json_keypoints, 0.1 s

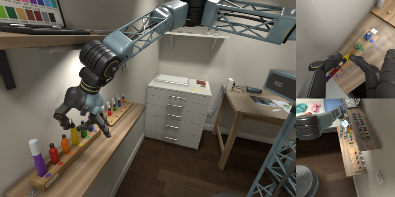R 888 -10 114, 43 -13 -89, -86 -35 -37, 18, tips 0 -21 176, 30 121 161, 0 20 178, -30 123 158. Base. Camera 646 447 443, -3 -91 -41, -100 0 7
{"arm": {"points": [836.3, 5.2, 221.0, 905.0, -3.7, 121.2, 872.0, -17.1, 107.0], "thumb": [0.0, -21.3, 176.2], "index": [30.3, 120.8, 160.6], "middle": [0.0, 20.4, 178.4], "ring": [-30.3, 123.0, 158.4]}, "base": [0.0, 0.0, 0.000]}

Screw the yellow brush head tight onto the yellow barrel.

{"arm": {"points": [836.3, 6.1, 219.8, 897.5, -9.9, 117.4, 879.6, -9.2, 108.5], "thumb": [0.0, -11.8, 172.5], "index": [30.3, 112.8, 166.6], "middle": [0.0, 4.7, 172.8], "ring": [-30.3, 115.1, 164.4]}}
